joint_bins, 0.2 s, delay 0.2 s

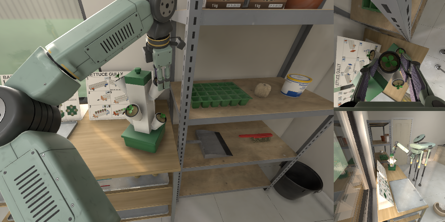R joints -37 116 58 94 77 102 19, 707 -155 1158, 36 -11 -93, -93 -10 -35, 56. Torso joints 617. Base. Head -18 36. Camera 239 -27 1363, 77 -25 -59, -31 -95 0

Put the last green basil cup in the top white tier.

128 128 128 128 128 128 128 144 128 128 128 128 128 128
